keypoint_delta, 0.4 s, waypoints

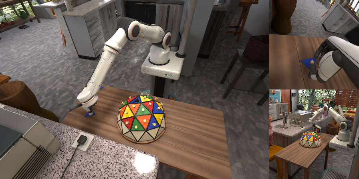R -351 765 576, -2 100 -1, -48 0 88, 14, tips 24 42 155, 24 91 156, 9 62 105, -14 57 93, -31 56 85. Base. Camera 789, -3 70 71, 100 4 0

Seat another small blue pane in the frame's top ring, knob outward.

R500516500497500507504500493t501505500i501494500m499500500r500500500l500500500 B500500500
